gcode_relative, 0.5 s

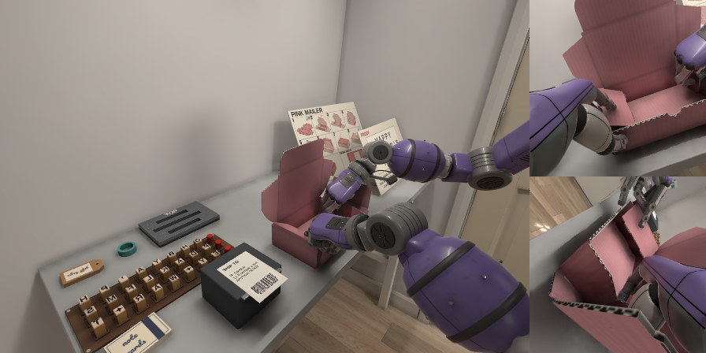R 522 -46 23, 42 0 -91, 2 100 1, 0, tips 17 36 106, 19 50 108, 7 46 62, -10 43 56. L 420 139 56, 23 -30 -92, -97 -6 -23, 19, tips 15 -39 124, 18 -103 125, 6 -44 74, -10 -40 66. Base. Camera 177 614 449, 62 -68 -39, -73 -68 1

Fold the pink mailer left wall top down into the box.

T2 G91 G1 X0.0 Y0.0 Z0.0 A0.0 B0.0 C0.0 S0.2
T2 M100 (thumb) 2.3 -13.0 -4.9
